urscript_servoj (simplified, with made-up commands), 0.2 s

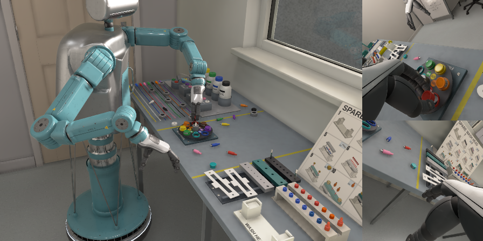R joints -33 42 54 126 65 -72 -5, 320 -495 59, 0 0 -100, 100 0 0, 96, tips 15 -12 123, 23 106 124, 6 106 125. L joints 99 10 -105 87 101 -39 -17, 459 -94 62, 0 0 -100, -4 100 0, 18, tips 15 -28 124, 23 -61 125, 6 -62 125. Torso joints 263. Base. Camera 388 -1457 725, 1 89 -45, 100 0 1
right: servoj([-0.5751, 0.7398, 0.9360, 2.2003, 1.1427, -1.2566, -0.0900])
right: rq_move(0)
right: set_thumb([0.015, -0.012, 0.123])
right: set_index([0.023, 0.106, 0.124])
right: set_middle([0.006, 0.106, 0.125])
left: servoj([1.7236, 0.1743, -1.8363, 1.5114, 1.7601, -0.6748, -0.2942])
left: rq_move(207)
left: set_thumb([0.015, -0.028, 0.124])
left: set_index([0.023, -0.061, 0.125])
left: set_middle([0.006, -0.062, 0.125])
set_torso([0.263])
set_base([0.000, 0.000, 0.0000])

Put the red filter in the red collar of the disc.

left: servoj([1.7090, 0.1679, -1.8412, 1.5002, 1.7509, -0.6666, -0.2979])
left: rq_move(247)
left: set_thumb([0.015, -0.039, 0.121])
left: set_index([0.023, -0.056, 0.124])
left: set_middle([0.006, -0.055, 0.123])
